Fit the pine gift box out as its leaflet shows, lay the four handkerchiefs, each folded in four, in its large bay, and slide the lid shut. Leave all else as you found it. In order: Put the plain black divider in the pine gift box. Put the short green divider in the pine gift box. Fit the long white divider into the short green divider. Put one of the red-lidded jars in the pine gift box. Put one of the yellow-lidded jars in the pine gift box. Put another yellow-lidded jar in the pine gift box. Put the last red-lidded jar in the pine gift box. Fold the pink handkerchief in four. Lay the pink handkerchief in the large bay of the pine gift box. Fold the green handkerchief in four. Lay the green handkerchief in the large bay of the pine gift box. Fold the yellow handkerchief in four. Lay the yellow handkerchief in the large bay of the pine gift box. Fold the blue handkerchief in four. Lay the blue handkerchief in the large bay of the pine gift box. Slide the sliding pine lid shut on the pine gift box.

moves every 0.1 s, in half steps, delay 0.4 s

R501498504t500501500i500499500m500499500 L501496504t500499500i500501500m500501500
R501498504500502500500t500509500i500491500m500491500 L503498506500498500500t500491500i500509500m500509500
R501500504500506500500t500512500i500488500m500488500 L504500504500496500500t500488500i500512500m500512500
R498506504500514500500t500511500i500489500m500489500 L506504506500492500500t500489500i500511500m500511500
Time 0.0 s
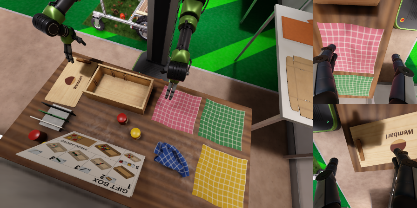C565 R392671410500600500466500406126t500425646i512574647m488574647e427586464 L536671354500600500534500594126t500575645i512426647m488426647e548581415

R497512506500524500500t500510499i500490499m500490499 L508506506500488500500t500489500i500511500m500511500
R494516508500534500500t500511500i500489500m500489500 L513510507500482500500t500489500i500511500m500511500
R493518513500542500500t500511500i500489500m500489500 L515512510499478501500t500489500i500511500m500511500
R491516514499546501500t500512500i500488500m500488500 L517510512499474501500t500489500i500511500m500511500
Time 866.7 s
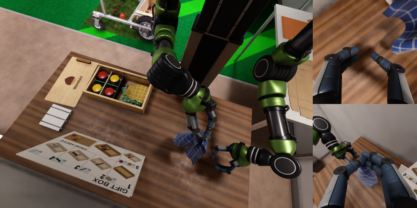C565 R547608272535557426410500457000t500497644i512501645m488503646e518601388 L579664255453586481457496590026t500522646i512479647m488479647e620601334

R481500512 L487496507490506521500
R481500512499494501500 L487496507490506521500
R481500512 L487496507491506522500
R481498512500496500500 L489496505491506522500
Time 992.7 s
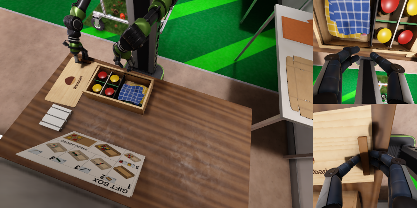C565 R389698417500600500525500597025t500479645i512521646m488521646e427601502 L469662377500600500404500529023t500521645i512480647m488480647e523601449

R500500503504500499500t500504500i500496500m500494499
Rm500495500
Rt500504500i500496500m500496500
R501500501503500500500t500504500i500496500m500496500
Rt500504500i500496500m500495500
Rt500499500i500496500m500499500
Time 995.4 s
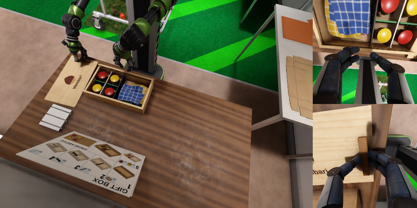C565 R389695417500600503525497597011t500485644i512514646m488514646e427601502 L469661377500600500404500529023t500521645i512480647m488480647e523601449

R501478501
R501478501
R501480501
R501482501
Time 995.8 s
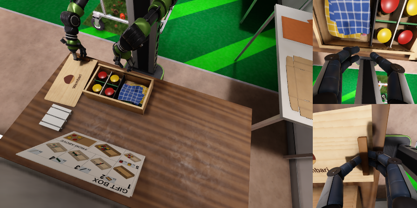C565 R389692417501600502525498597012t500485644i512513646m488513646e428601504 L469661377500600500404500529023t500521645i512480647m488480647e523601449

R501486501
R501490501
hold
hold
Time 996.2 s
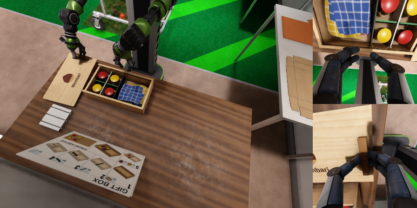C565 R389689417501600502525498597012t500485644i512513645m488513646e428600505 L469661377500600500404500529023t500521645i512480647m488480647e523601449

hold
R500496503
R499492501
R497488503496498501500 L501496501
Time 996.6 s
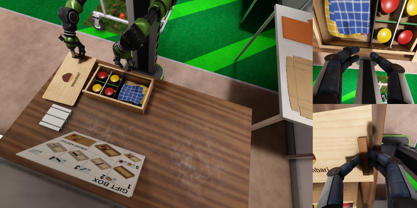C565 R389687417501600502525498597012t500485644i512513645m488513646e429600505 L469661377500600500404500529023t500521645i512480647m488480647e523601449

R496482501
R494476503494498503500 L501494501
R493470501493498501500 L501494501
R490464501493498501500 L501494501
R489462503493496501500 L500492503
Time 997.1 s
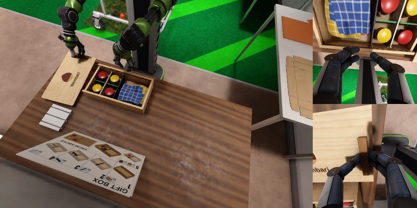C565 R388686417500600502524498597012t500485644i512513645m488513646e429600505 L469661377500600500404500529023t500521645i512480647m488480647e523601449

R489460503 L500492503
R489460503494496503500 L500492503
R484460501493496501500 L503492503
R480464500491494503500 L501492501
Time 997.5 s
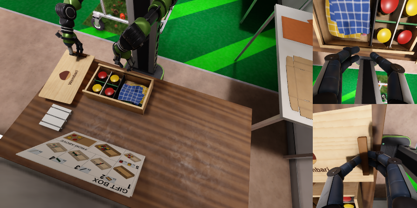C565 R387681417500600499523501597012t500485644i512513645m488513646e430600507 L469661377500600500404500529023t500521645i512480647m488480647e523601449

R473470498494488503500
R469476496496482501500 L501494501
R463482493497478500500 L501494501
R461486491497478500500 L501494501
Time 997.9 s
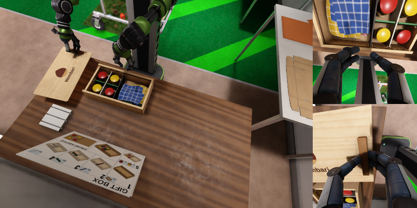C565 R385675417499600497521504598012t500484644i512513645m488513646e432600508 L469659377500600500404500529023t500521645i512480647m488480647e523601449

R459488492499476501500 L501494501
R459488492499476501500
R459488492499476501500 L500494503
R459488492499476501500
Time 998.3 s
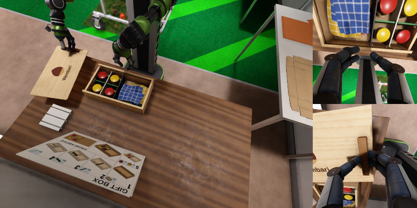C565 R379672416499600495511505599012t500484644i512513645m488513646e432600506 L469659377500600500404500529023t500521645i512480647m488480647e523601449

R459488492499476499500 L501494501
R459490492499476499500 L501494501
R458488490497476500500 L501494501
R459490492499476501500 L501494501
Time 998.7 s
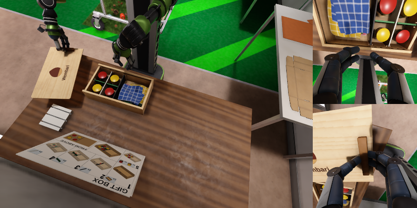C565 R372670414499600495498505600012t500484645i512513645m488513646e429601500 L469658377500600500404500529023t500521645i512480647m488480647e523601450

R459488492499476501500
R459490492500478500500 L503496503
R463492491499478499500 L503496503
R466494491499476499500 L501496501
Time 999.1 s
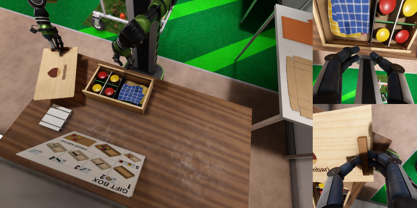C565 R365669413500600495484505599012t500484645i512513645m488513646e424601494 L468657377500600500404500529023t500521645i512480647m488480647e523601450

R469494491499476499500 L501494501
R471494489497476500500
R471494489497476500500
R471494489497476500500 L501496501
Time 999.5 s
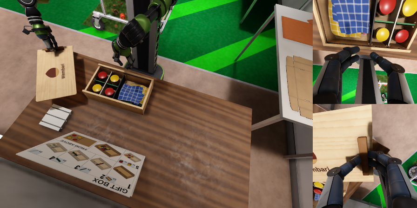C565 R358668411501600495471505596012t500484645i512513645m488513646e418601488 L469657377500600500404500529023t500521645i512480647m488480647e523601450

R471496489500476500500 L501496501
R472496488500476500500 L501494501
R472496488499476499500
R471496489499476499500 L501494501
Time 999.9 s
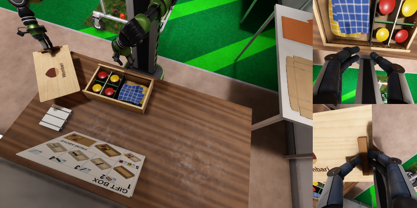C565 R353667409502600495458505590012t500484645i512513645m488513646e412600483 L469656377500600500404500529023t500521645i512480647m488480647e523601450

R472496491499476499500
R472494491499478499500
R472494491497478500500 L503496503
R471494489497476500500 L503496503
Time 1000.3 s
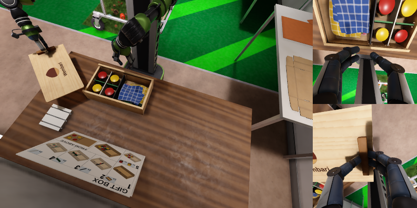C565 R348667407502600496446505584012t500484645i512513645m488513646e405599478 L468655377500600500404500529023t500521645i512480647m488480647e523601450

R472496488499476499500
R472494488500476500500 L501496501
R473496487500476500500t500531482m500476489 L501496501
R475496488499476499500
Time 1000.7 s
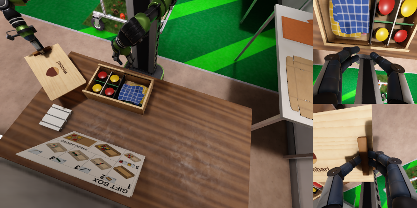C565 R343667405503600496435505576012t500484645i512513645m488513646e398596474 L468655377500600500404500529023t500521645i512480647m488480647e523601450

R480496488499476499500 L503496503
R485494490499476499500 L503494503
R488496490499476499500
R489496491499476499500 L503494500
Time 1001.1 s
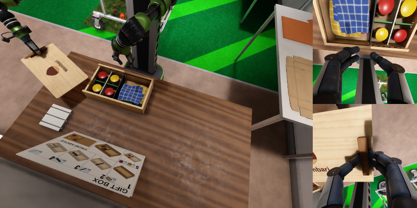C565 R338667403503600496425505566012t500484645i512513645m488513646e391593469 L468654377500600500404500529023t500521645i512480647m488480647e523601450

R492498491499476499500
R493496490500476500500 L503496500
R493496490500476500500 L503496503
R493496490499478499500 L503494503
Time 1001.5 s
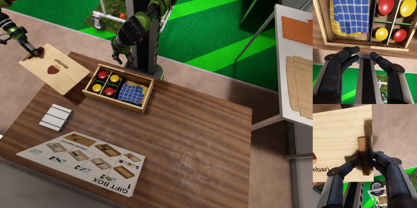C565 R335667401504600497417505555012t500484645i512513645m488513646e385589464 L468654377500600500404500529023t500521645i512480647m488480647e524601450

R493496490499478499500
R495496491499480499500
R496496493499482499500 L501496501
R497496494499486499500
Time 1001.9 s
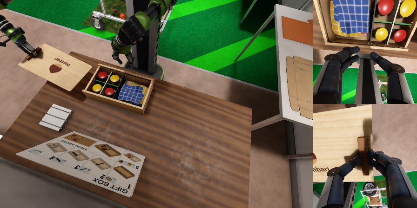C565 R333667399504600498410505543012t500484645i512513645m488513646e381585460 L468653377500600500404500529023t500521645i512480647m488480647e523601450

R499496496499490499500
hold
R501496501501496499500
R501496501
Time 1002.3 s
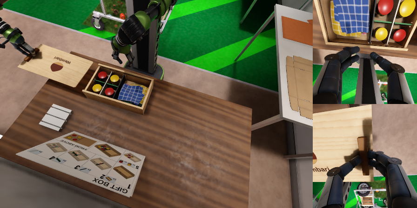C565 R332667397504600498406505532012t500484645i512513645m488513646e376581455 L468653377500600500404500529023t500521645i512480647m488480647e524601450

hold
R503496500499500499500
R504496502
hold
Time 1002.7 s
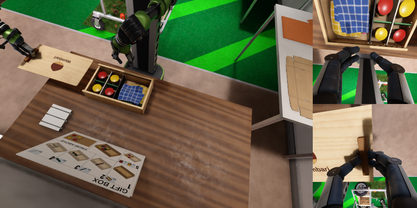C565 R331667397505600498404505529012t500484645i512513645m488513646e375579454 L468652377500600500404500529023t500521645i512480647m488480647e523601450

hold
hold
hold
hold
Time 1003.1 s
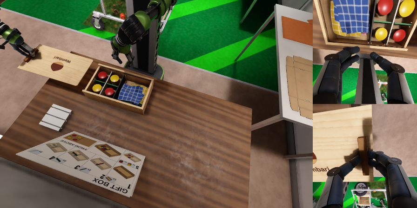C565 R331667397505600498404505529012t500484645i512513645m488513646e374578453 L468653377500600500404500529023t500521645i512480647m488480647e523601450

R504494502 L504498502
L506498500
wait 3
R504498502 L501500501
R504506502e499508499 L501510501e499510496
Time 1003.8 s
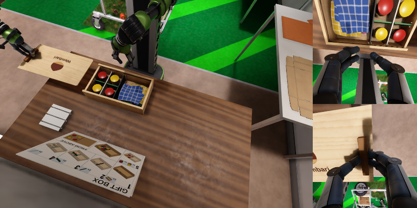C565 R332667397505600498404505529012t500484645i512513645m488513646e374579453 L469652377500600500404500529023t500521645i512480647m488480647e524601450

R504522502e499526499 L501526501e499526496
R503540503e499542499 L501544501e497544497
R503548503e497550497 L501550501e499552499
R501544501e497546497 L503546500e499548499
R501528501e497530497 L504530502e499534499
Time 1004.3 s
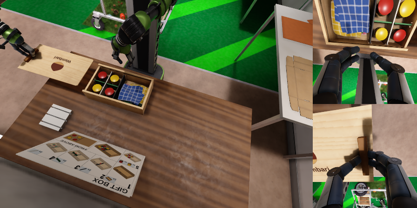C565 R332667397505600498404505529012t500484645i512513645m488513646e375579453 L469653377500600500404500529023t500521645i512480647m488480647e524601450

Re497512497 Le499516499
L503504503
hold
hold
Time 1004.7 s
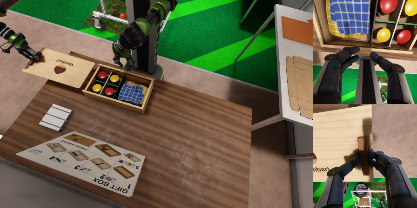C565 R332675397505600498404505529012t500484645i512513645m488513646e375587454 L468661377500600500404500529023t500521645i512480647m488480647e523609450

hold
R504498502
R506498500
R508498500500500497500
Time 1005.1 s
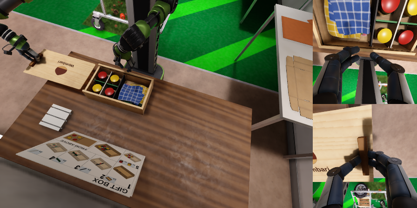C565 R332677397505600498404505529012t500484645i512513645m488513646e375589454 L469662377500600500404500529023t500521645i512480647m488480647e524611450

R508496500
R508496500499500496500
R508498500
R510498499
R510498499499500496500
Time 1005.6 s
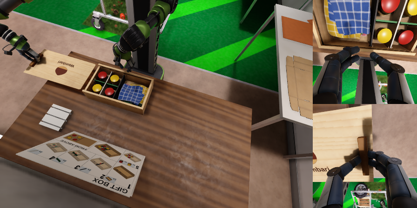C565 R332677397505600498404505529012t500484645i512513645m488513646e375589454 L469662377500600500404500529023t500521645i512480647m488480647e523611450

hold
R507496502
hold
R506496503
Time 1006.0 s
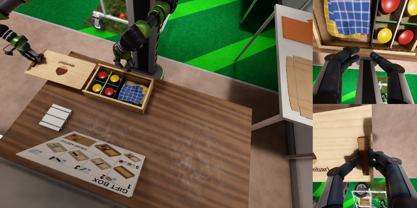C565 R333677396506600498404506529012t500484645i512513645m488513646e375589453 L469662377500600500404500529023t500521645i512480647m488480647e524611450

hold
hold
hold
R504496502
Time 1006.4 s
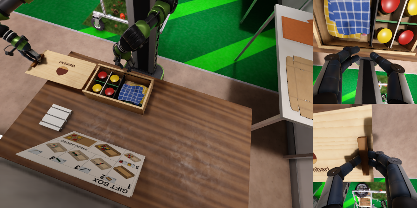C565 R334677396507600498404507529012t500484645i512513645m488513646e375589453 L469662377500600500404500529023t500521645i512480647m488480647e524611450

R506496500
R507496499
R508496500
R508496500
R508498500
R508496500
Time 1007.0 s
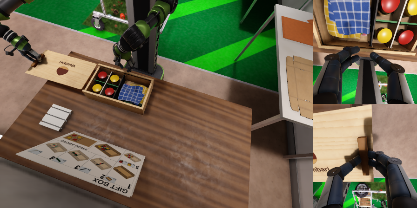C565 R334677396507600498404507529012t500484645i512513645m488513646e375589453 L469662377500600500404500529023t500521645i512480647m488480647e524611450

hold
R507496502
R508496500
R508498500
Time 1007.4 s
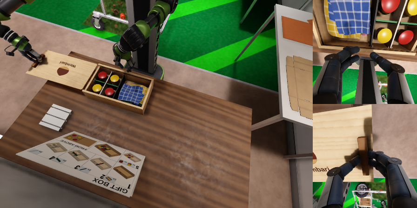C565 R335677396507600498404507529012t500484645i512513645m488513646e376590453 L469662377500600500404500529023t500521645i512480647m488480647e524611450

R508496500
hold
hold
R504496502
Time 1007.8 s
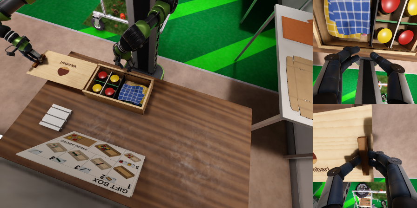C565 R336677395507600498404507529012t500484645i512513645m488513646e376590454 L469662377500600500404500529023t500521645i512480647m488480647e524611450

hold
hold
hold
R504498502
hold
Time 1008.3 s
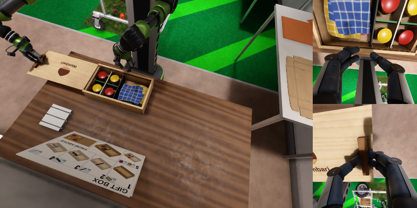C565 R336677395507600498404507529012t500485644i512513645m488513646e377591454 L468662377500600500404500529023t500521645i512480647m488480647e523611450

R504498502500500500500
R504498502
R504500502
hold
R504500502
R504498502500500500500
R504498502
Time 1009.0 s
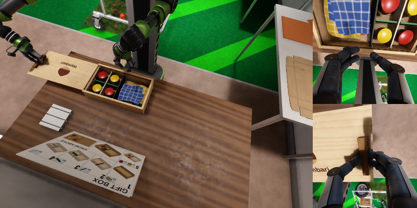C565 R336678395507600498404507529011t500485644i512513645m488513646e377591454 L468662377500600500404500529023t500521645i512480647m488480647e523611450

hold
hold
hold
hold
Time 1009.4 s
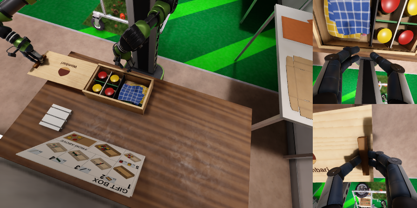C565 R336678395506600498404507529011t500485644i512513645m488513646e377590454 L468662377500600500404500529023t500521645i512480647m488480647e523611450

hold
R503498503
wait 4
R501496501
hold
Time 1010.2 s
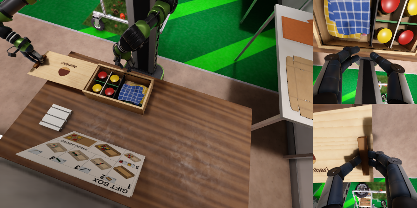C565 R336679395506600498404507529011t500485644i512513645m488513646e377590454 L469662377500600500404500529023t500521645i512480647m488480647e524611450

hold
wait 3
R501496501
hold
hold
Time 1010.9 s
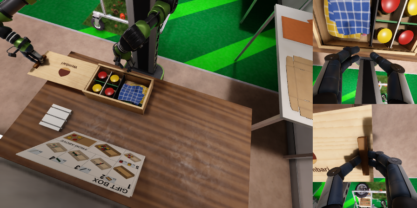C565 R336679395506600498404506529012t500484645i512513645m488513646e377590453 L469662377500600500404500529023t500521645i512480647m488480647e524611450

hold
R504494502
hold
hold
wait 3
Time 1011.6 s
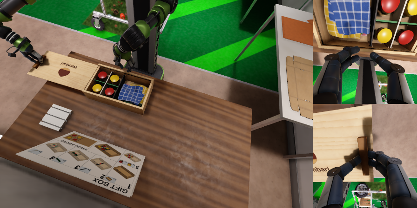C565 R336678395506600498404506529012t500484645i512513645m488513646e377590453 L469662377500600500404500529023t500521645i512480647m488480647e524611450

R503496503
R503496503499500496500
hold
hold
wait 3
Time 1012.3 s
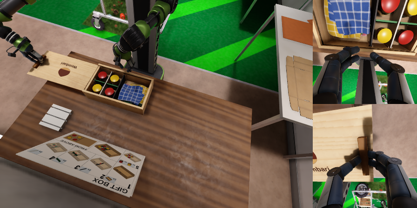C565 R336678395507600498404507529012t500484645i512513645m488513646e377590453 L469662377500600500404500529023t500521645i512480647m488480647e523611450

hold
hold
R504496502
R507496502
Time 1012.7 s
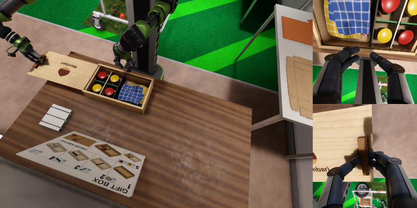C565 R336678395507600498404507529012t500484645i512513645m488513646e376590453 L469662377500600500404500529023t500521645i512480647m488480647e524611450

R508496500
R510496502
R508496500
R508496500
R508496500
R508496500
R510496499
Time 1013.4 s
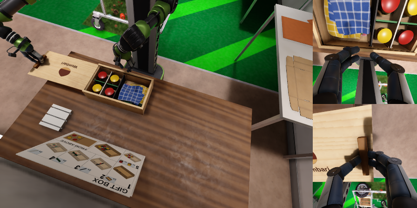C565 R337678395507600498404507529012t500484645i512513645m488513646e377590453 L469662377500600500404500529023t500521645i512480647m488480647e524611450

R503496503
hold
hold
hold
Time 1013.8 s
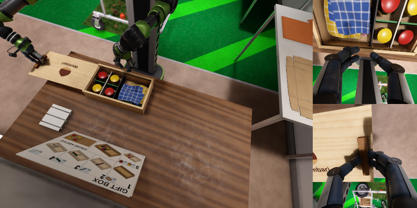C565 R337678395507600498404507529012t500485644i512513645m488513646e377591454 L468662377500600500404500529023t500521645i512480647m488480647e523611450

hold
R503496500
hold
R501496501
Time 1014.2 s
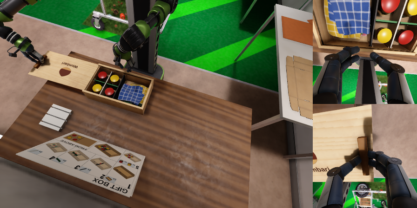C565 R337678395507600498404507529012t500485645i512513645m488513646e377591454 L469662377500600500404500529023t500521645i512480647m488480647e523611450

R501496501
R499496501500500500500
hold
R499496501
R500496503501500499500
Rt500532481i500477488m500477490
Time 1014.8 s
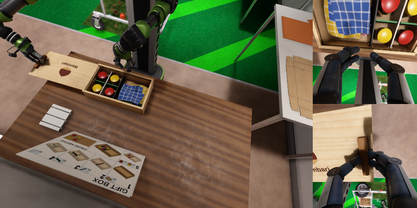C565 R337678395507600498404507529012t500484645i512513645m488513646e377590453 L469662377500600500404500529023t500521645i512480647m488480647e524611450

hold
R504496502
hold
hold
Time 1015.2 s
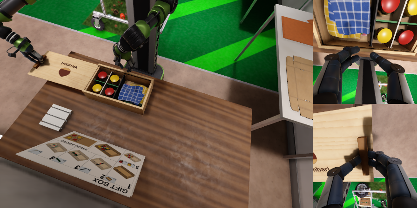C565 R336678395507600499404507529012t500484645i512513645m488513646e377590453 L469662377500600500404500529023t500521645i512480647m488480647e524611450

R504496502
R507496502
R508496500
R511496500
R510496499
R511496500
R510496499
